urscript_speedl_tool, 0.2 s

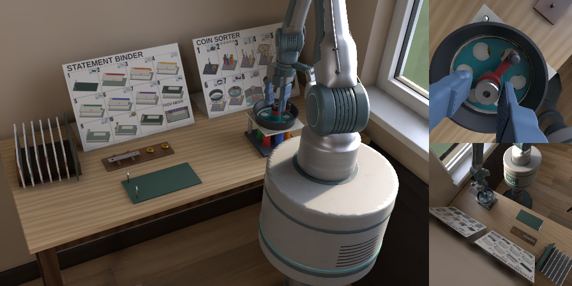R 251 922 1466, 0 100 -1, 73 0 -68, 36. Base. Camera 1076, 2 59 81, 100 -3 0

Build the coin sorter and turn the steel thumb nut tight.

speedl(in_tool([0.026, -0.010, 0.001, -0.01, 0.03, -1.79]), a=5)
rq_move(169)
set_base([0.000, 0.000, 0.00])
